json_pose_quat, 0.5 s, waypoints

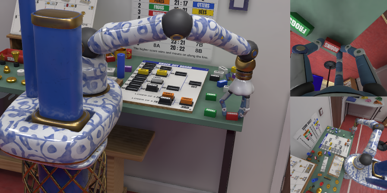R 224 -537 26, 0 0 -100, 16 -99 0, 30, tips 0 -48 147, 8 7 146, -8 7 146. Base. Camera -1269 -551 764, 88 22 -43, 26 -96 4
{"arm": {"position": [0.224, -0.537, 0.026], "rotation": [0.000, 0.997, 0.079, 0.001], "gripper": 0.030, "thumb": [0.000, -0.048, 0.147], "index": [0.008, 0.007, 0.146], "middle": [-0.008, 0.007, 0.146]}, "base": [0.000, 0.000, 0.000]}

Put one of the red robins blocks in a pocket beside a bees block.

{"arm": {"position": [0.231, -0.527, 0.038], "rotation": [0.000, 0.994, 0.109, 0.001], "gripper": 0.015, "thumb": [0.000, -0.039, 0.146], "index": [0.009, 0.002, 0.145], "middle": [-0.009, 0.002, 0.145]}}
